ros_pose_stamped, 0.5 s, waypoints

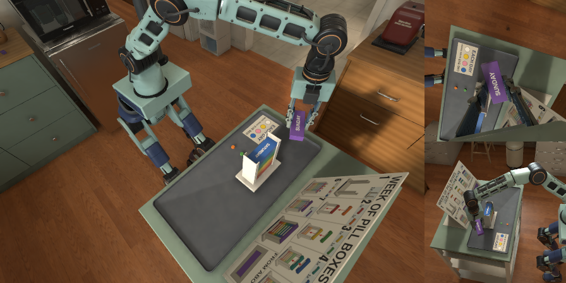R 615 160 166, 1 0 -100, 89 46 1, 39. Camera 751 -319 717, -44 37 -82, 73 68 -9
pose: {position: {x: 0.6152, y: 0.1604, z: 0.1661}, orientation: {x: 0.520, y: 0.854, z: 0.003, w: 0.002}}
gripper: {position: 0.0388}

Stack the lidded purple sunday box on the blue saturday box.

pose: {position: {x: 0.6069, y: 0.1375, z: 0.2116}, orientation: {x: 0.319, y: 0.948, z: 0.002, w: 0.004}}
gripper: {position: 0.0277}
